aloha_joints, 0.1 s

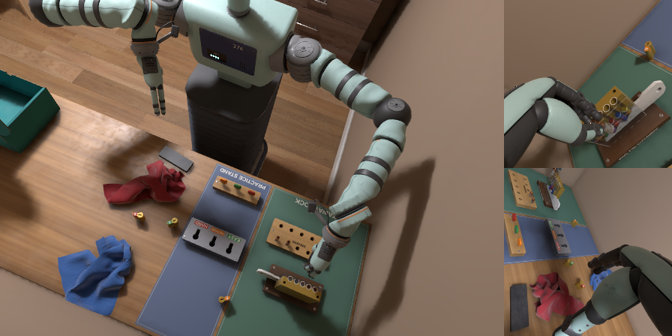R joints 95 65 -44 134 -126 104 -154, 380 -82 304, 0 0 -100, 83 56 0, 81, tips 13 -10 103, 18 89 104, 3 90 105. L joints 86 88 -81 82 107 -55 32, 596 455 171, -1 0 -100, -100 -1 1, 3, tips 13 -31 104, 20 -46 105, 6 -48 106. Torso joints 220. Base. Camera 821 271 975, -46 -6 -89, -37 92 12
[1.493, 1.534, -1.417, 1.437, 1.869, -0.952, 0.557, 0.04, 0.013, -0.031, 0.104, 0.020, -0.046, 0.105, 0.006, -0.048, 0.106, 1.652, 1.126, -0.764, 2.331, -2.195, 1.816, -2.688, 1.00, 0.013, -0.010, 0.103, 0.018, 0.089, 0.104, 0.003, 0.090, 0.105, 0.220, 0.000, 0.000, 0.000]

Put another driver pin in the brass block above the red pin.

[1.494, 1.406, -1.390, 1.218, 1.924, -0.979, 0.448, 0.00, 0.014, -0.042, 0.100, 0.019, -0.041, 0.103, 0.005, -0.041, 0.103, 1.654, 1.127, -0.762, 2.335, -2.193, 1.818, -2.686, 1.00, 0.013, -0.010, 0.103, 0.018, 0.089, 0.104, 0.003, 0.090, 0.105, 0.220, 0.000, 0.000, 0.000]
